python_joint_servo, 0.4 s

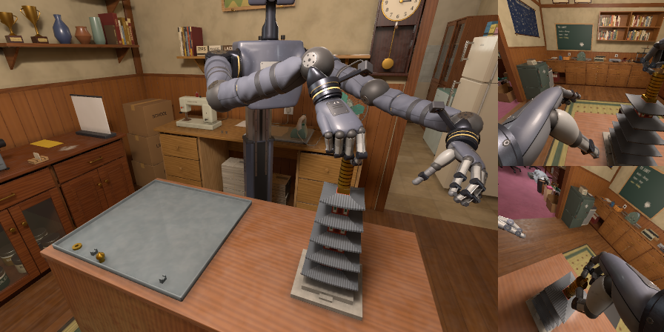R joints 75 11 -54 60 38 -77 49, 742 -62 361, 3 17 -98, 99 -13 1, 11, tips 17 28 106, 18 64 108, 7 45 63, -10 43 55, -22 42 51. L joints 71 12 -30 17 97 -55 -34, 787 145 293, 3 -70 -71, -93 24 -28, 96, tips 15 12 123, 21 -106 124, 4 -106 125, -13 -107 122, -28 -104 102. Torso joints 806. Base. Camera 1151 -387 580, -88 23 -42, 26 97 -1
right.servo_j([1.317, 0.184, -0.945, 1.043, 0.667, -1.340, 0.854])
right.gripper.move(0.011)
right.move_thumb(0.017, 0.028, 0.106)
right.move_index(0.018, 0.064, 0.108)
right.move_middle(0.007, 0.045, 0.063)
right.move_ring(-0.010, 0.043, 0.055)
right.move_little(-0.022, 0.042, 0.051)
left.servo_j([1.236, 0.217, -0.530, 0.294, 1.691, -0.964, -0.590])
left.gripper.move(0.096)
left.move_thumb(0.015, 0.012, 0.123)
left.move_index(0.021, -0.106, 0.124)
left.move_middle(0.004, -0.106, 0.125)
left.move_ring(-0.013, -0.107, 0.122)
left.move_little(-0.028, -0.104, 0.102)
torso.move(0.806)
base.move(0.000, 0.000, 0.000)

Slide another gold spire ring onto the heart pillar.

right.gripper.move(0.016)
right.move_thumb(0.017, 0.024, 0.106)
right.move_index(0.017, 0.068, 0.108)
right.move_middle(0.007, 0.045, 0.064)
left.servo_j([1.238, 0.216, -0.530, 0.291, 1.691, -0.964, -0.592])
